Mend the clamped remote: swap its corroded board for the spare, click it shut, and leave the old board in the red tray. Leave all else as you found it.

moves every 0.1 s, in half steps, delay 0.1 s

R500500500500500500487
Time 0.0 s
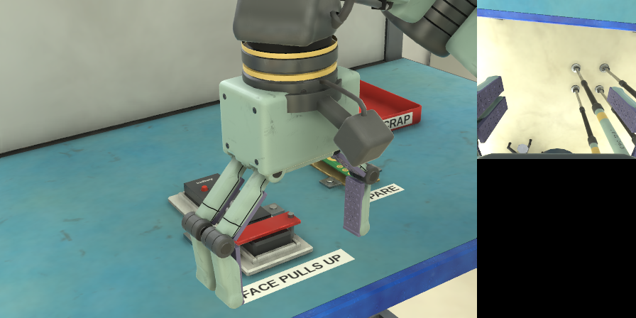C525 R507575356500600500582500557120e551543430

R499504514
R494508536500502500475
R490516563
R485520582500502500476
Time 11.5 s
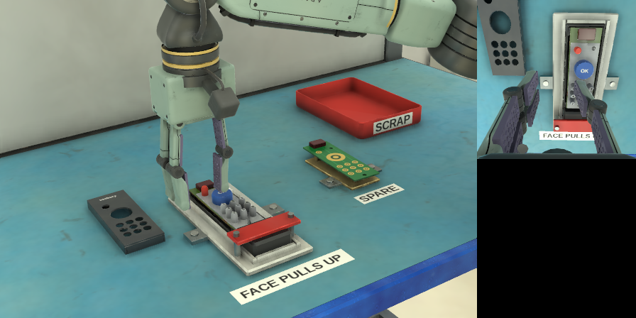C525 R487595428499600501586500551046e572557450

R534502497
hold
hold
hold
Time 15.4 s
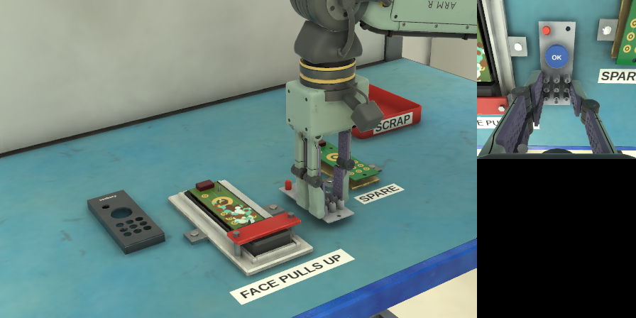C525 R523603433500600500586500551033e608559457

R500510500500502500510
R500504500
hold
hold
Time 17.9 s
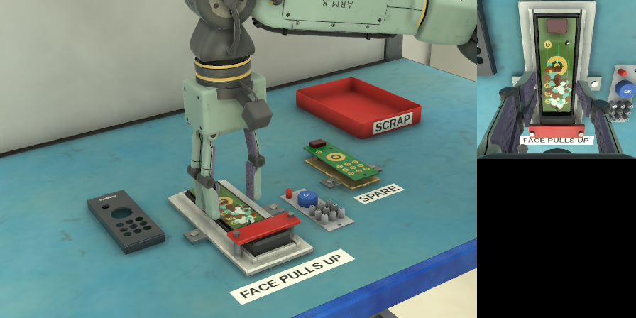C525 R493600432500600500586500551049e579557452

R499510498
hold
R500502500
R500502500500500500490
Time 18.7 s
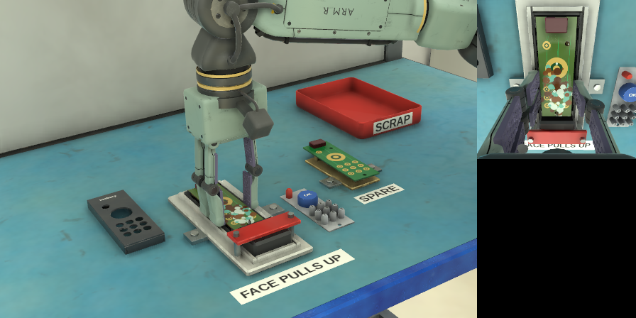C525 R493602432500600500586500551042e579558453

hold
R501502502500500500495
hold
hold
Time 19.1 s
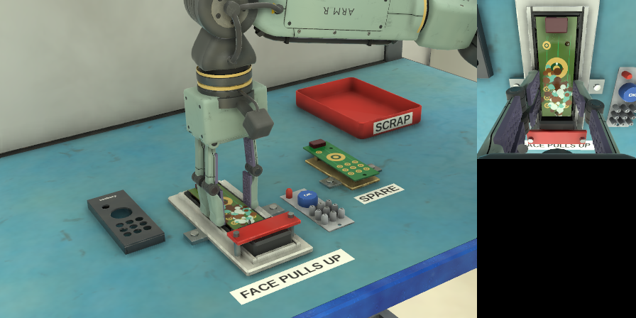C525 R493602432500600500586500551041e580558453

hold
R500498500
R500490500
R500480500
R503474503
R516472523
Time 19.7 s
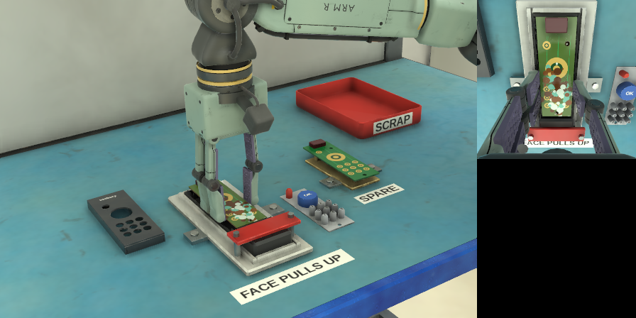C525 R493600432500600500586500550041e580557452

R532470548
R547480572
R555492585
R561500592
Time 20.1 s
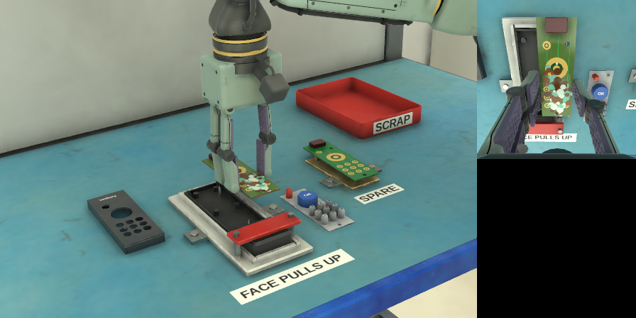C525 R499595441500600500586500551041e586555454

R563500591
R561500589
R560500591
R560500591
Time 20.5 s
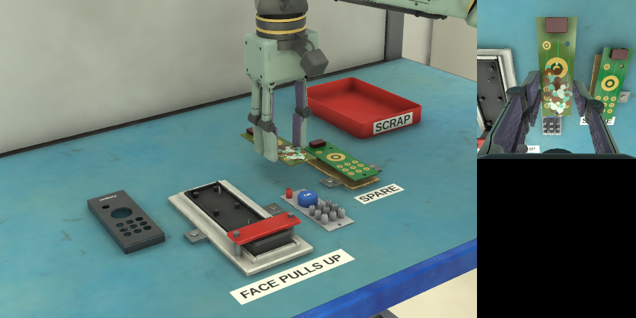C525 R512595461500600500586501551041e600558456

R560500591
R561500592e537488495
R561500592e536478491
R561498589e526486494
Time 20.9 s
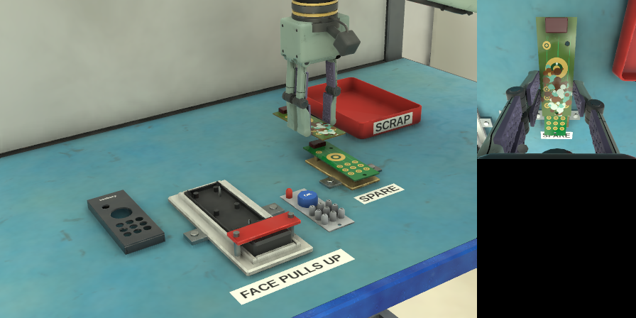C525 R525595481500600499586501551041e609558457

R563500591
R561502592
R557502588
R549502574
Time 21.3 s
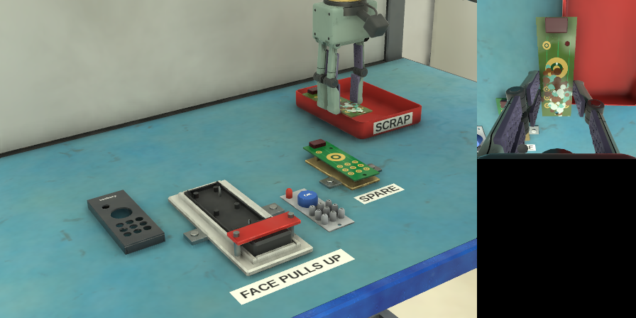C525 R538595501500600499586501551041e613558456

R536504553
R519504529
hold
hold
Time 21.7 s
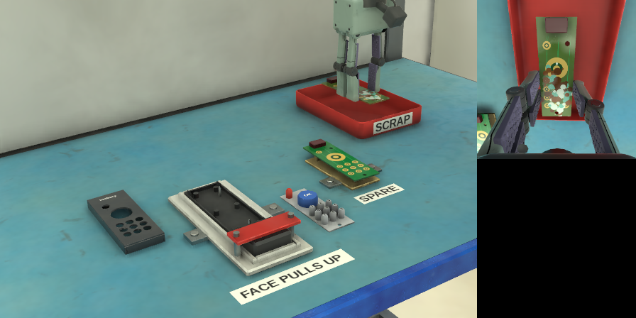C525 R546595513500600499586501551041e612559456

hold
R504508507500504500500
R509518514500506500500
R506534511
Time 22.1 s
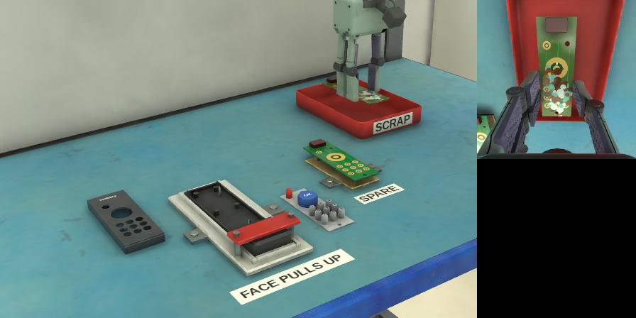C525 R546596514500600500587500550041e612559456

R501542502
R500538500
R500526500500500500510
R500514500500500500509
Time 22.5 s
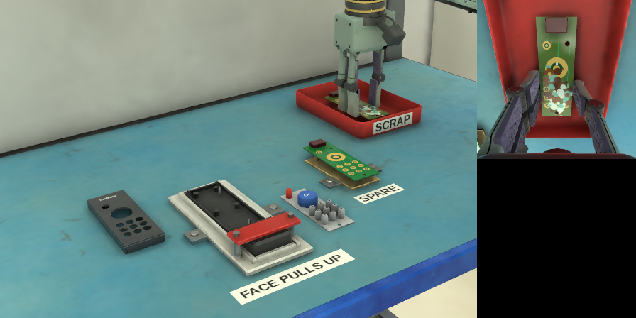C525 R547604515500600500588500548041e614563457

hold
R500500500
hold
hold
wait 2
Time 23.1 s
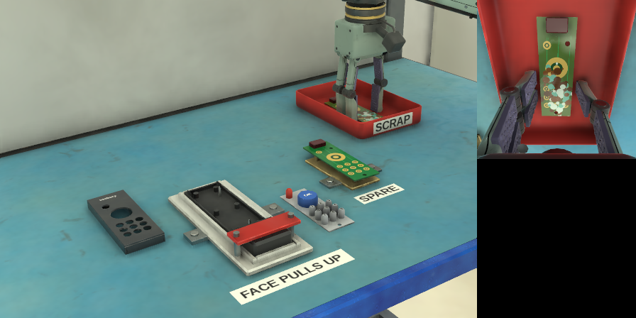C525 R547606515500600500588500548050e614563458

hold
R500488500
R500476500
R500464500
R499460496500500500504
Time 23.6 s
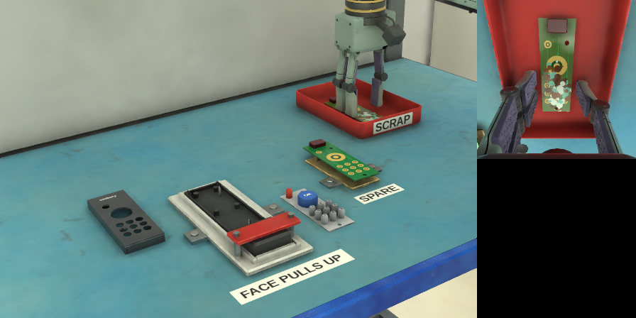C525 R547602515500600500588500548050e614562457

R494464474
R485472447
R479486424
R473494411
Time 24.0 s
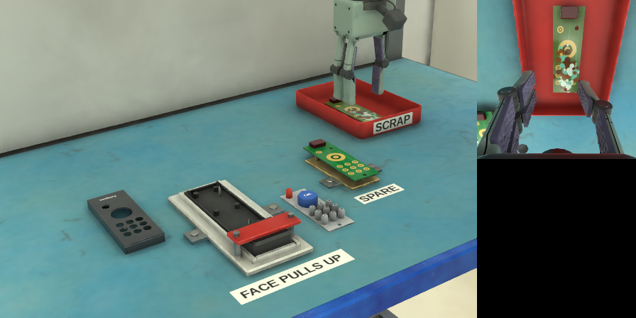C525 R545595507500600501588500548054e615558456

R472498407
R472500404
R473500402
R471500399
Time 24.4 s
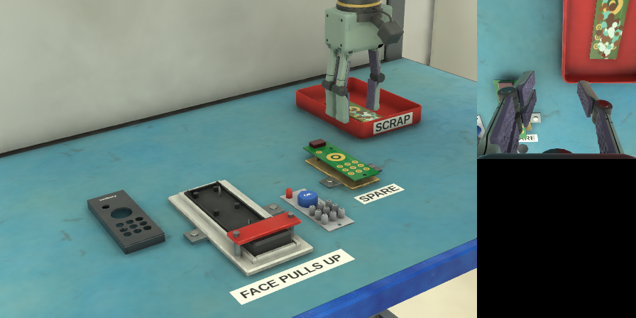C525 R539595487500600501587499548054e621557455

R471502402497502500500
R473504408
R477510423
R485512447
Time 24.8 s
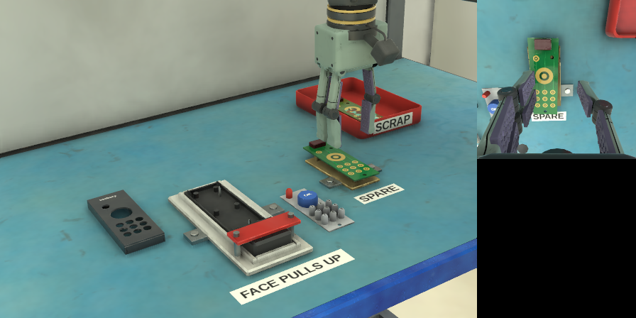C525 R534595467500600501588499548054e621555454

R491510474
R497504490
hold
hold
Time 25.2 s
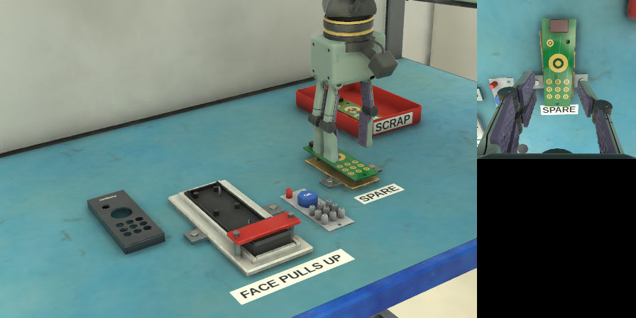C525 R533597461500600500588500548054e621555454

R501512502
R503522503500502500494
R503524503
R500520500
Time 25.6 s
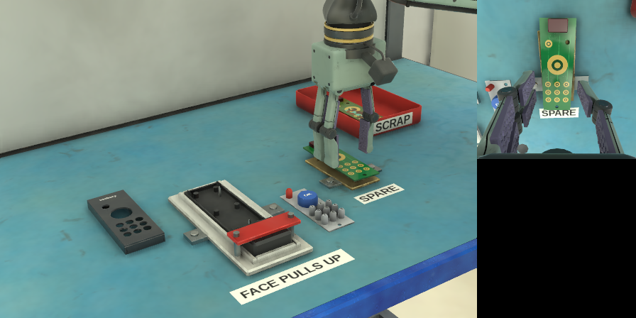C525 R533600462500600500588500547053e621556454

R500516500
R500512500
hold
hold
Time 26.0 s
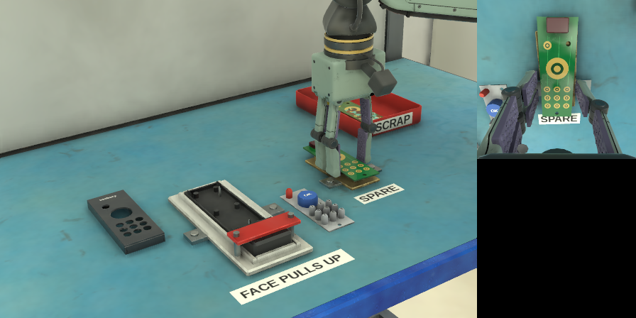C525 R533603462500600500588500547048e621558455

R500500500500500500489
hold
hold
hold
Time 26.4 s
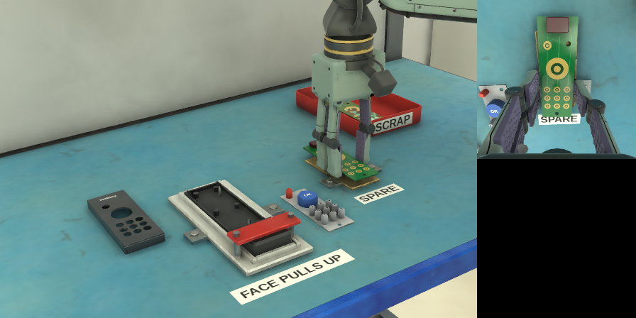C525 R533603462500600500588500547042e622558455

hold
hold
R500500500500500500495
hold
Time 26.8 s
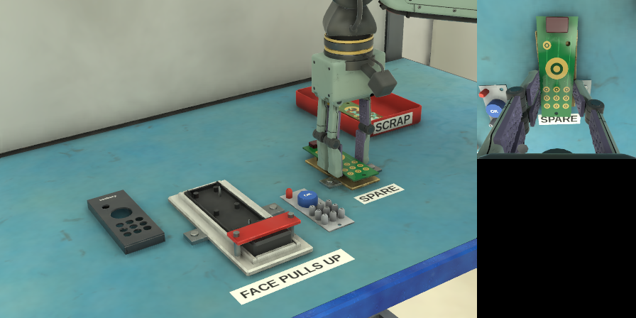C525 R533603462500600500588500547041e622558455

hold
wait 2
R500490500
R499478498
R485466489
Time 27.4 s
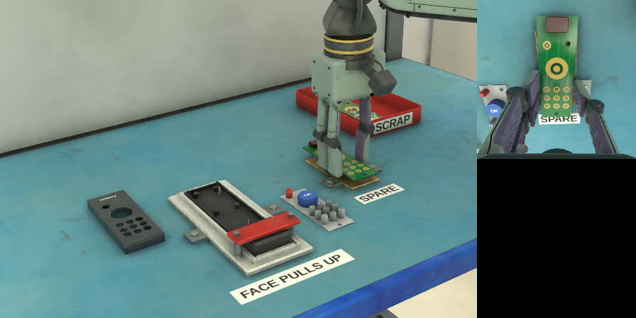C525 R533602462500600500588500547041e621557455

R468462477500498500500
R447472461
R429484450500498500500e435476500
R423494445500498500500
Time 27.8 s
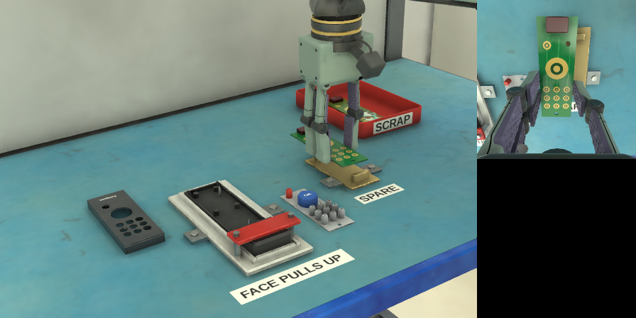C525 R526595457500600500588500548041e615553454

R420498442
R423502445500498503500
R421502443
R423504445500498500500
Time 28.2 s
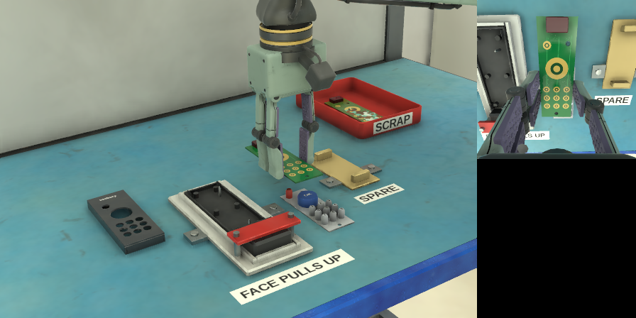C525 R510595444500600500587500549041e598550454

R428508448500498500500
R445518460
R467526476501498502500
R485518489
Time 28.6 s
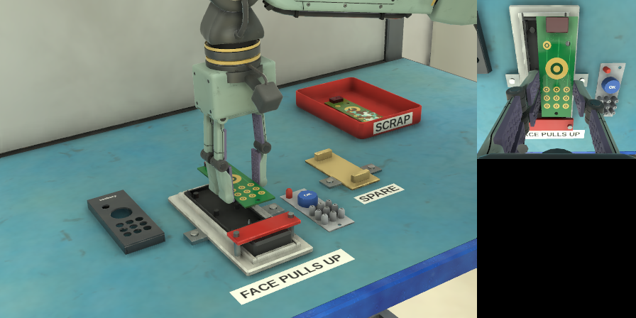C525 R495597433501600500587499550041e582550451

R497506497
R500500500498500501500
hold
hold
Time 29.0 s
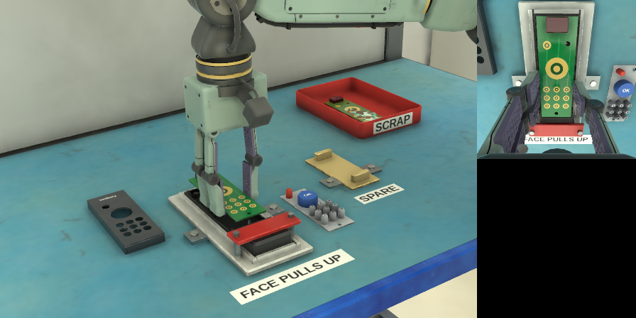C525 R493599432500600500586500551041e581551451

R500502500
R500504497500498500500
R500508497
R500508500
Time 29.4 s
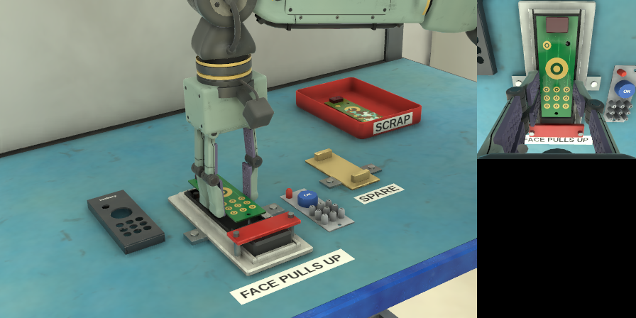C525 R493600432500600500586500551041e581552451

R501510502
R500510500
R500508500
R500506500
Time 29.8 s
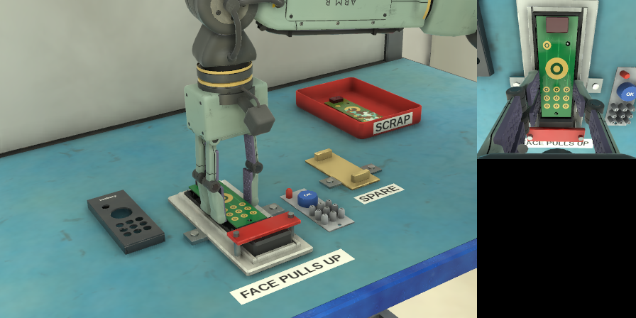C525 R493602432500600500586500551041e581553451

hold
hold
R500502500500500500510
R500502500500500500509
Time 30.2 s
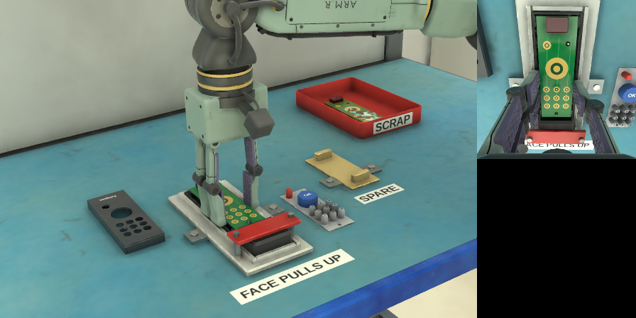C525 R493602432500600500586500551041e581553451

hold
hold
R498498501
R498488501
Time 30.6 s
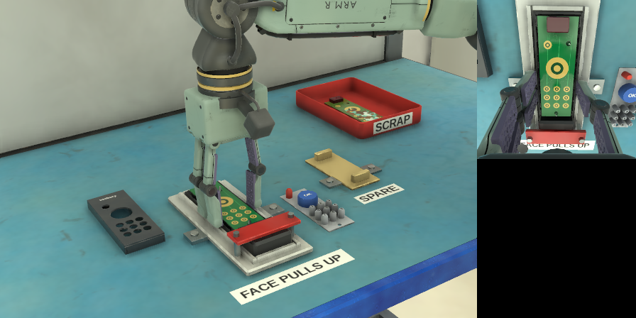C525 R493603432500600500586500551050e581553451

R503476500500500500496
R520468499
R543466501
R568474503
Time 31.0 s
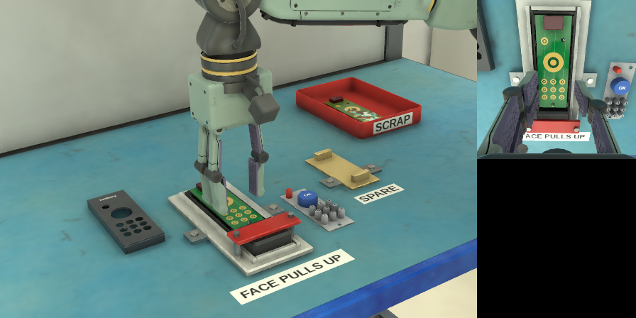C525 R496597432500600500586500551046e582551451

R585486502
R591498503e589494507
R591504503499502498500
R571510501
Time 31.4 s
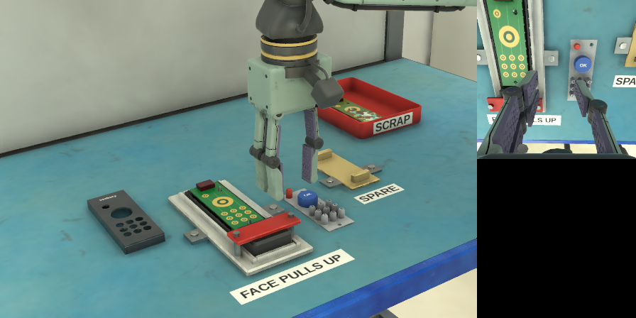C525 R514595433499600500586500551046e599549453

R550514500
R524510501
R508504501
hold
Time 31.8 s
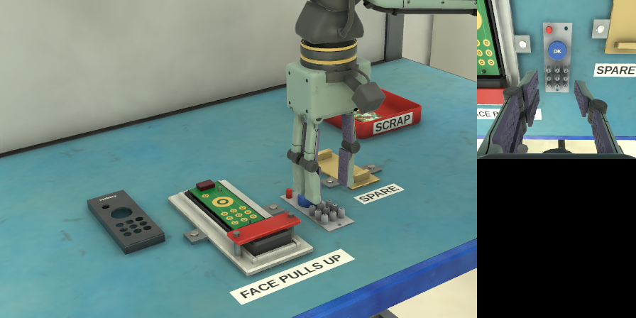C525 R523597433500600500586500551046e610550454

hold
R498520501
R498538501500500500495
R500538500
R500526500
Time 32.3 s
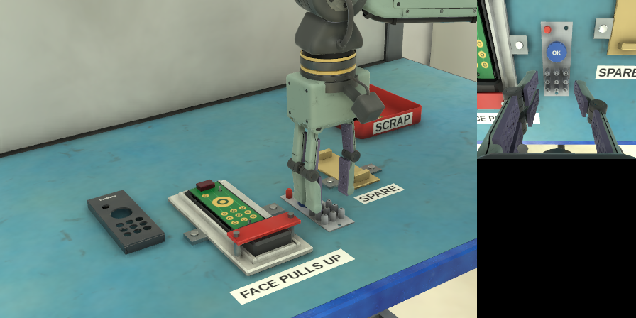C525 R523601433500600500586500551045e610552454

R500516500
R500510500
hold
hold
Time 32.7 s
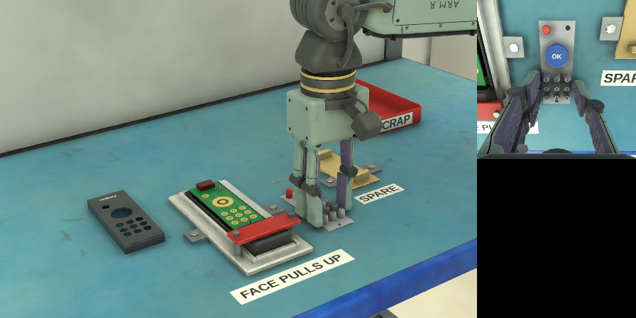C525 R523605433500600500586500551041e610554455

R500500500500500500488
hold
hold
hold
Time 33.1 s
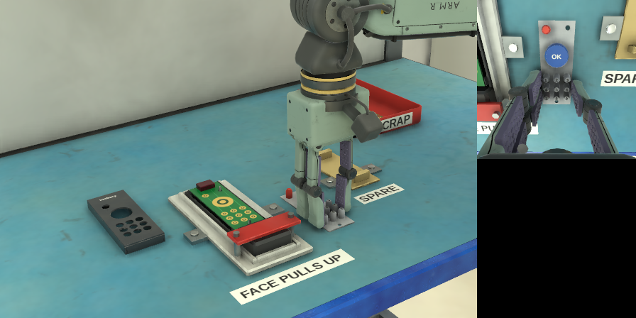C525 R523605433500600500586500551034e610554455

hold
hold
R500500500500500500495
hold
hold
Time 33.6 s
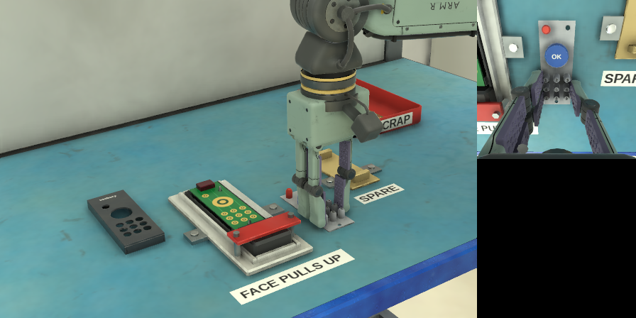C525 R523605433500600500586500551033e610554455

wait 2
R500490500
R497478500
R487462497
R471450496
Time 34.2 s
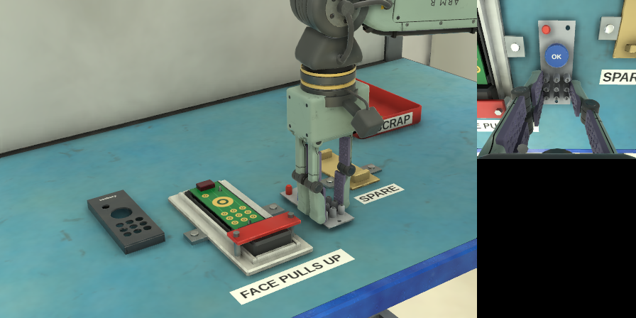C525 R523603433500600499586500551033e610553455

R444458492
R419476487
R406492484
R410504486
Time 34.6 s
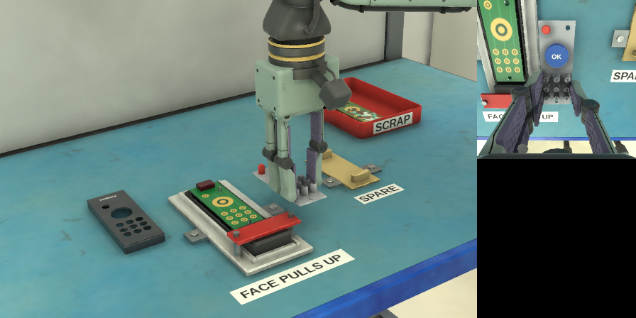C525 R511595431501600499586500551033e597549453

R429514489
R452522493
R475516498
hold
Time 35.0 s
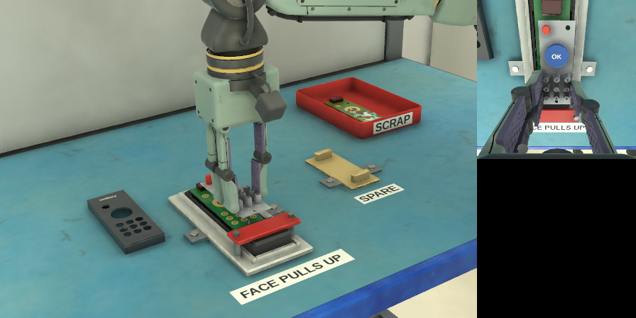C525 R496597428501600499586500551033e582550450

hold
hold
hold
R502504499
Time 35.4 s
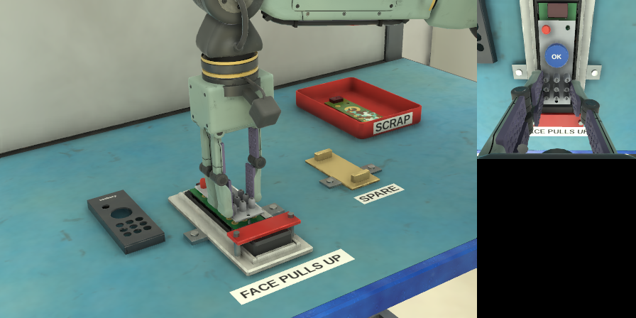C525 R495598428500600500586500551033e582550450

R503506500
R501508502
R500508500
R500510500
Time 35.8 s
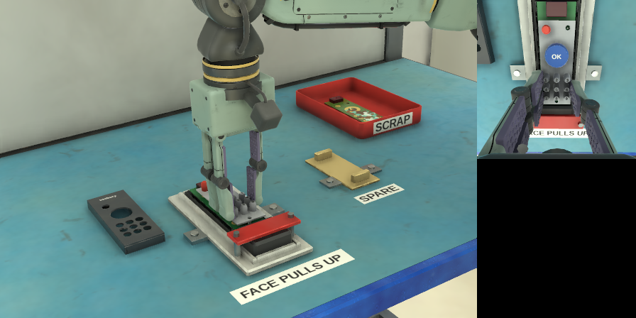C525 R495599428500600500586500551033e582551451

R500510500
hold
R500502500
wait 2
R500502500500500500510
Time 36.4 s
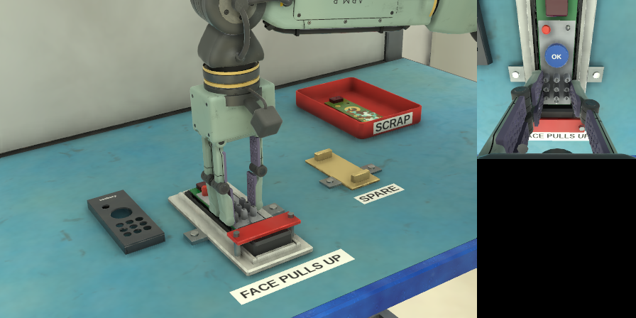C525 R495601428500600500586500551033e582552451

R500502500500500500509
hold
hold
R500492500
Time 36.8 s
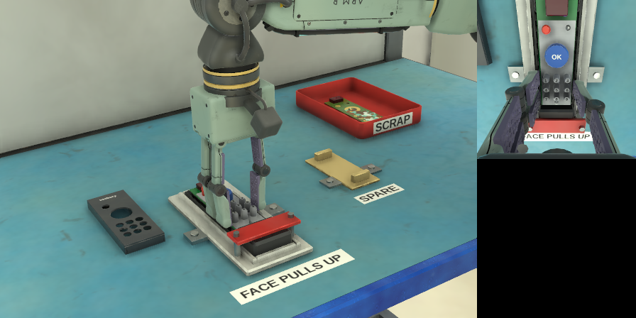C525 R495601428500600500586500551042e582552451

R500476500e499482493
R484470500500500500513
R457472502
R430484504500500500520
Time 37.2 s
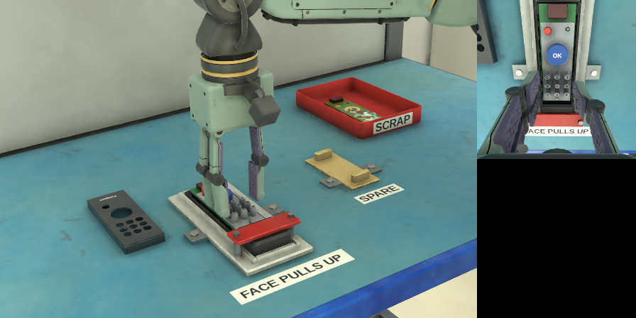C525 R494597428500600500586500551044e581549450

R410492505
R402500504
R399504504
R410508502
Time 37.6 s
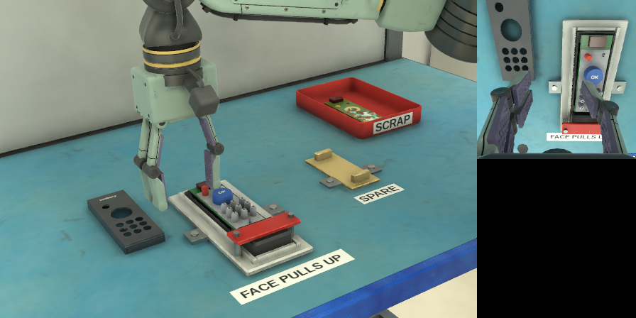C525 R477595429501600499586500551064e564550443

R433512501
R460512502
R481508503
R496502501
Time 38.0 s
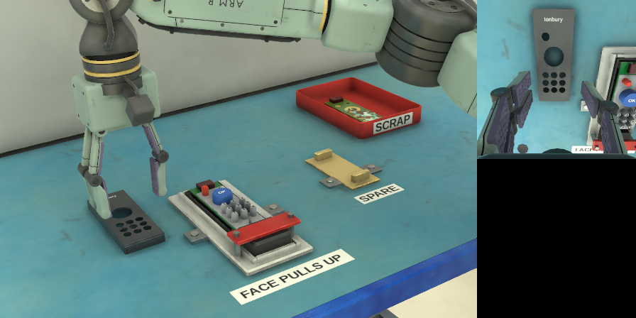C525 R462597429501600499586500551064e550554434

hold
hold
R500522500
R500542500501500502494
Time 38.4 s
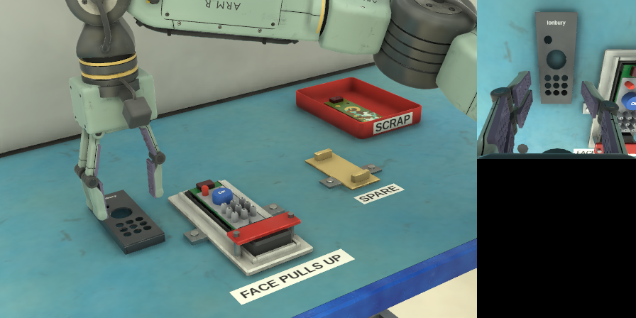C525 R461597429500600500586500551064e550554434

R498542501
R498528501
R500518500
R500512500
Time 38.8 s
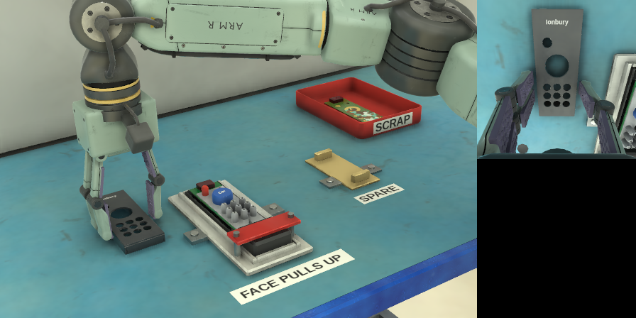C525 R461605429499600500586500551058e550557437

hold
hold
R500500500500500500482
hold
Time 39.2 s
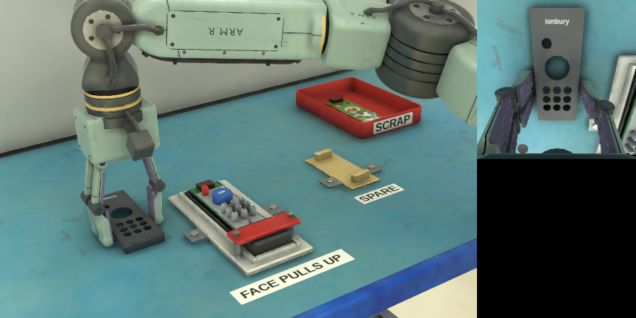C525 R461606429500600500586500551058e550558437

hold
hold
hold
hold
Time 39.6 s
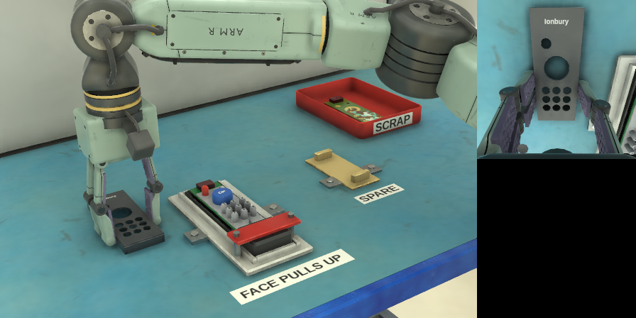C525 R461606429500600500586500551051e550558437

hold
hold
hold
hold
